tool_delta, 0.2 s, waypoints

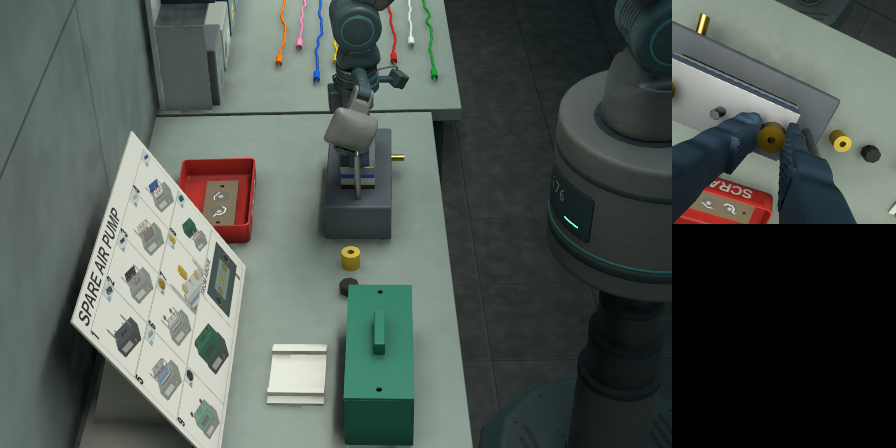R 12 1014 1519, 1 100 0, 10 0 -100, 23. Camera 1146, -1 60 80, 100 2 0

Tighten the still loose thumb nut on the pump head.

R494499500500499560477
